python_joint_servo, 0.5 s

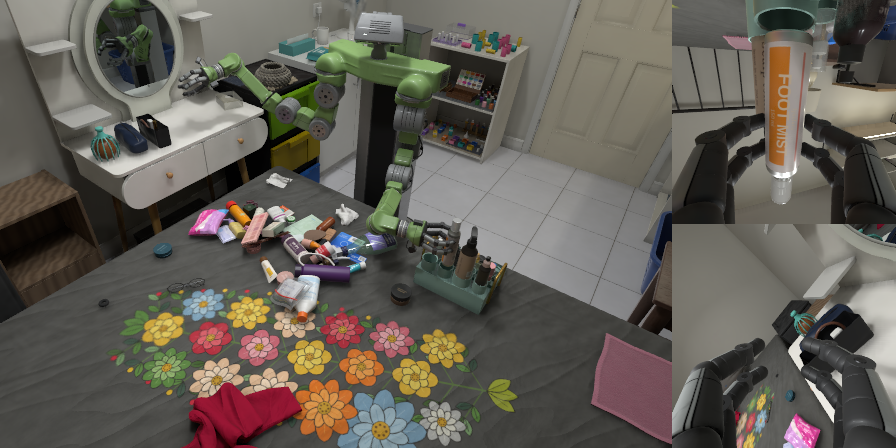R joints 70 11 84 38 -144 90 -112, 477 -661 464, 97 -17 -17, -24 -65 -72, 40, tips 18 -28 147, 18 28 146, -18 28 147, -18 -28 147. L joints 18 -24 80 39 -56 -106 28, 391 565 226, -28 96 0, -96 -28 0, 35, tips 19 26 146, 18 -25 146, -18 -26 146, -18 25 146. Torso joints 363. Base. Camera 1530 908 1163, -64 -46 -62, -61 80 3
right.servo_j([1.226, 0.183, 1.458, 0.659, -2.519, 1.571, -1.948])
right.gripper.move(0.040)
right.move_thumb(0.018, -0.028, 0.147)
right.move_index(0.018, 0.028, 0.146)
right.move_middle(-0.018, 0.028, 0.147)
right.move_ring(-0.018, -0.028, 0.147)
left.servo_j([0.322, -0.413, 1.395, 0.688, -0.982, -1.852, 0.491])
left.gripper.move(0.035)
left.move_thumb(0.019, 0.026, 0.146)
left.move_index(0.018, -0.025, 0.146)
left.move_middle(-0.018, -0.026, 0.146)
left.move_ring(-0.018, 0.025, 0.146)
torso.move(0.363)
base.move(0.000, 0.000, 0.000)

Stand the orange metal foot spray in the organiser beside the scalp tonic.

right.gripper.move(0.041)
right.move_thumb(0.018, -0.029, 0.146)
left.servo_j([0.324, -0.397, 1.372, 0.677, -0.983, -1.848, 0.517])
left.gripper.move(0.020)
left.move_thumb(0.019, 0.000, 0.134)
left.move_index(0.018, 0.013, 0.128)
left.move_middle(-0.018, 0.011, 0.129)
left.move_ring(-0.018, -0.012, 0.128)
